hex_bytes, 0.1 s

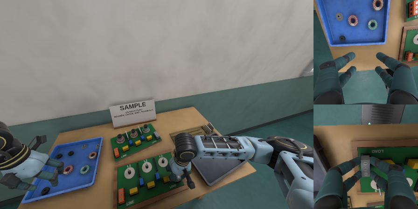R 95 541 206, 0 100 0, -96 0 -28, 13, tips 19 -15 130, 19 14 130, -19 15 130, -19 -15 130. L -372 413 141, 0 100 0, 98 0 19, 44, tips 19 30 131, 19 -30 131, -19 -30 131, -19 31 131. Base. Camera 588, 0 58 81, 100 0 0

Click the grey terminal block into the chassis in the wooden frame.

800803813800800800FFF8008008008008008008008008008008008008008008008008008009A0800800800800800800800800800800800800800800800
